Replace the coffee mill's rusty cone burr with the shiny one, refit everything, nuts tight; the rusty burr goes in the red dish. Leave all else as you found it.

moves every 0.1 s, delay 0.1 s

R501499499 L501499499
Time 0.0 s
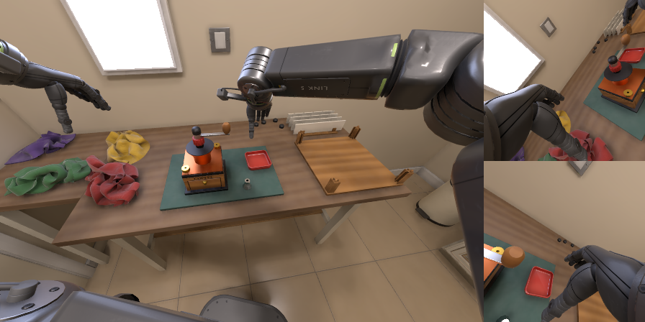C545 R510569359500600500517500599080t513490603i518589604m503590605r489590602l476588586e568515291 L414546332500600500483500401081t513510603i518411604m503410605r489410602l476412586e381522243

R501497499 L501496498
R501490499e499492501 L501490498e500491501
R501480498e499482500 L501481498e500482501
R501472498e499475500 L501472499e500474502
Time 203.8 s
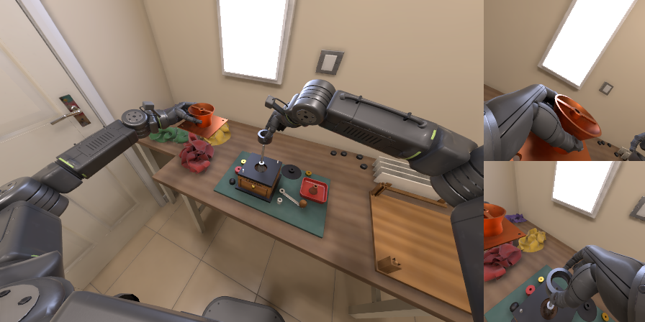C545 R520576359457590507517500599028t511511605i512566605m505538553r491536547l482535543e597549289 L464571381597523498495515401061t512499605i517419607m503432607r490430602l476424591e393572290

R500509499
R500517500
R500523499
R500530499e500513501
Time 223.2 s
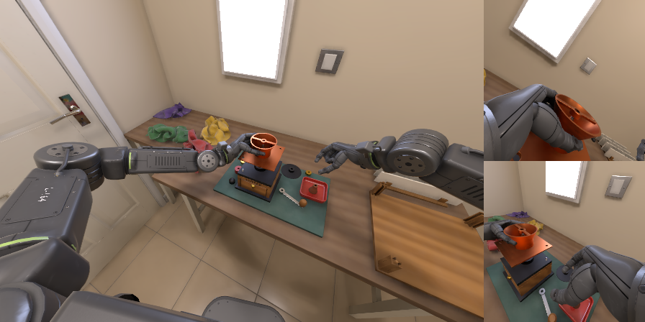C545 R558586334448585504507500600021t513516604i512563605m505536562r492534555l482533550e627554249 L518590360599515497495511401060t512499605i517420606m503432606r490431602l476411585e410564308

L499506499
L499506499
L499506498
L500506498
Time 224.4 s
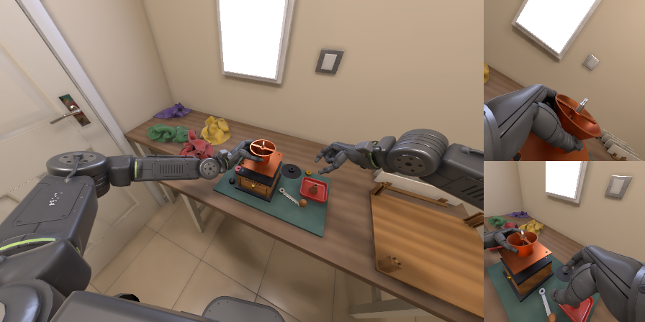C545 R558586334448585504507500600021t513516604i512563605m505536562r492534555l482533550e627554249 L518597361599515497495511401060t512499605i517420606m503432606r490431602l476411585e411570308

L499505498
L499505498
L499506499
L500506499
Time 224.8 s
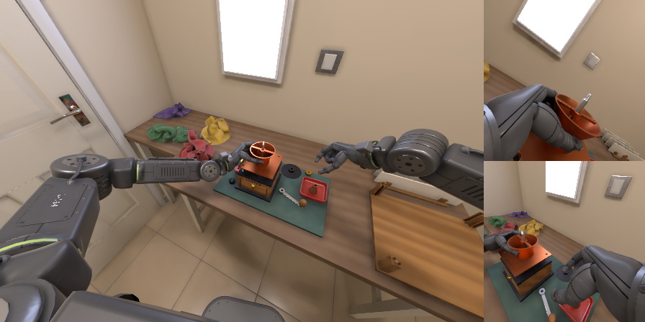C545 R558586334448585504507500600021t513516604i512563605m505536562r492534555l482533550e627554249 L518600360599515497495511401060t512499605i517420606m503432606r490431602l476411585e411572307

L500506499
L500506499e503501501
L499506498
L499506498
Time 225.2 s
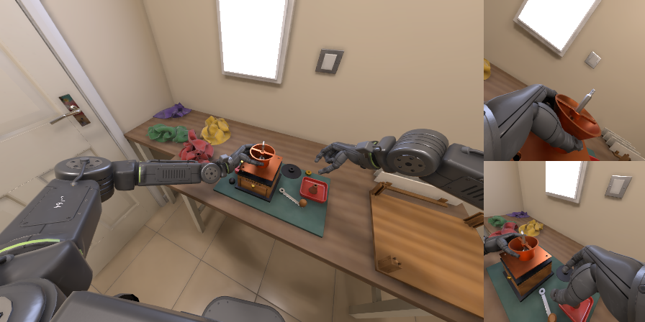C545 R558586334448585504507500600021t513516604i512563605m505536562r492534555l482533550e627554249 L518602360599515497495511401060t512499605i517420606m503432606r490431602l476411585e412573307

L499506499
L499506499t501483500m501514497
L500498499t499483500i500503501r500501500l499501501
hold
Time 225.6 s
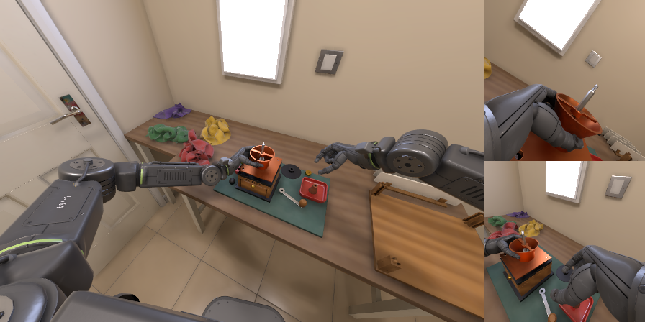C545 R558586334448585504507500600021t513516604i512563605m505536562r492534555l482533550e627554250 L518604361599516497495512401058t514497605i517420606m504432606r490431602l478411585e413574308

hold
hold
Ll499502501
hold
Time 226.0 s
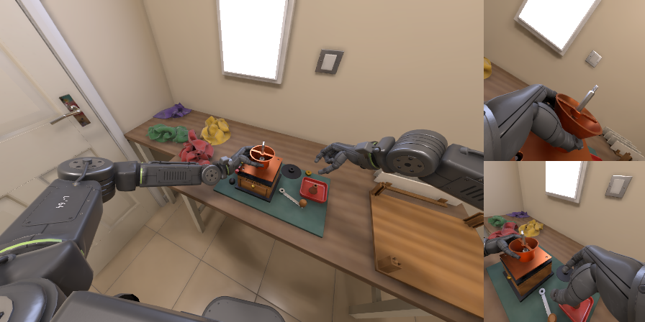C545 R558586334448585504507500600021t513516604i512563605m505536562r492534555l482533550e627554249 L518603360599516497495511401059t512498605i517421607m504433606r490431602l477412585e412573307

hold
L499498499500500500500i501503500l499498499
L499498500500500501500
L499497500500500502500
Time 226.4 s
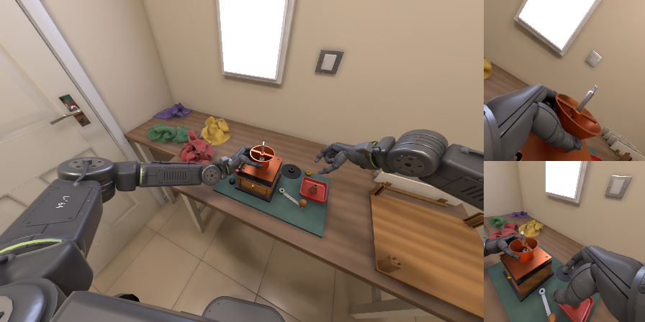C545 R558586334448585504507500600021t513516604i512563605m505536562r492534555l482533550e627554249 L518603360599516497495511401058t512498605i517421606m504433606r490431602l477411585e412573307

L499498500l499501501
L499499499
L499501499
L499503499t501483500l499502501
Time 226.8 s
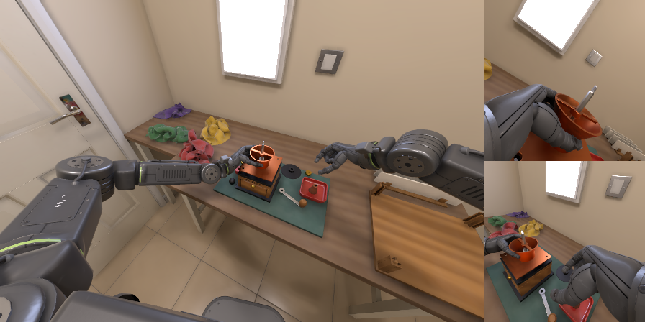C545 R558586334448585504507500600021t513516604i512563605m505536562r492534555l482533550e627554249 L518603361598517497495511401058t511498605i517422606m504433606r490431602l476412586e412572307

L499504499
L499504498
L500504498l499498499
L500504498
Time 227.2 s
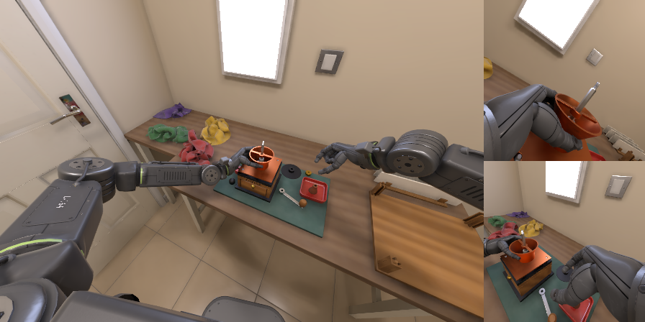C545 R558586334448585504507500600021t513516604i512563605m505536562r492534555l482533550e627554249 L517605361598517497495511401058t511498605i517422606m504433606r490431602l476413586e413574307

L500504499
Lt502483500l500501501
L499501499
hold
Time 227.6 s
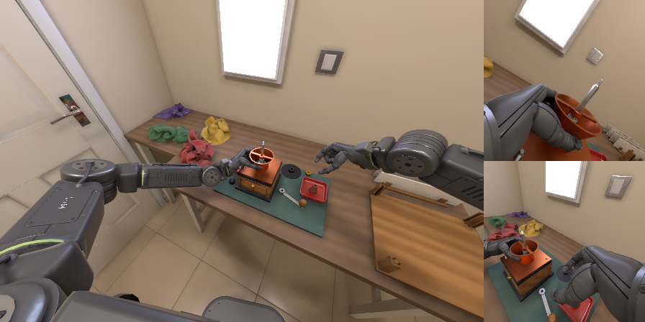C545 R558586334448585504507500600021t513516604i512563605m505536562r492534555l482533550e627554249 L518607361598517497495511401058t512498605i517422606m504433606r490431602l476412586e413575307

Lt501483500l499502501
hold
L500499499
Lt501484500m500512497l499501501
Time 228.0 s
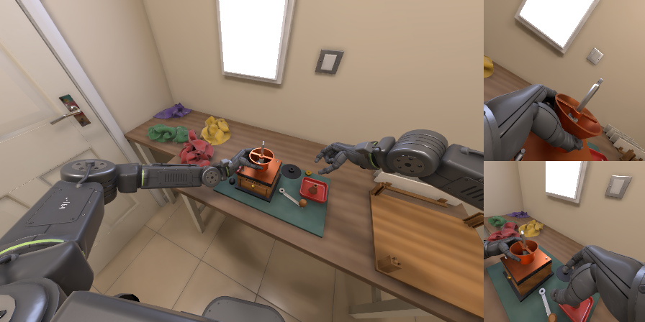C545 R558586334448585504507500600021t513516604i512563605m505536562r492534555l482533550e627554249 L518607361598517497495511401058t512498605i517422606m504433606r490431602l477416588e413575307

R503499506 Lt500493500i500501500m500506499l499500500
R509499516500499499500 Lt500501500i500499500m500499500l500499499
R516499529500498499500 Lr500499500l500498499
R521499538500497498500 Lt501501500i500498500m500498500r500498500l500499499
R526499546 Lt501501501i500498500m500498500r500497500l500499500
